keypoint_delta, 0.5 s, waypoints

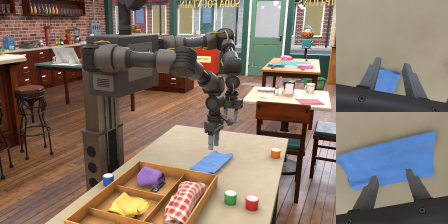R 211 562 1457, -1 100 0, -52 0 -85, 51. L 323 505 1663, 0 100 0, 88 0 -47, 40. Base. Camera 657, 0 26 96, 100 0 0

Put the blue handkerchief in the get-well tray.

R503572512500499500501499499 L500500500500500500500500500 B500500500
